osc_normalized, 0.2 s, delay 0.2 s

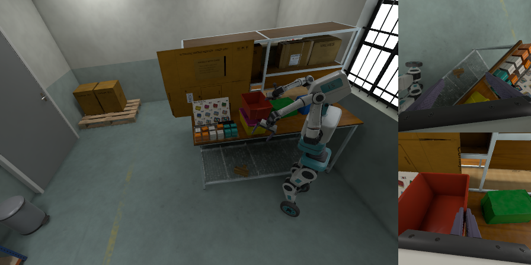R 552 -98 1236, 55 -43 -71, -71 -70 -12, 9. L 408 340 1138, 34 0 -94, 92 23 33, 128. Base. Camera 15 1507 2202, 53 -55 -64, -77 -63 -9

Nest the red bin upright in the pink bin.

[0.000, 0.003, -0.002, -0.004, -0.007, -0.003, 1.00, 0.000, 0.000, 0.000, 0.000, 0.000, 0.000, -1.00, 0.000, 0.000, 0.000]
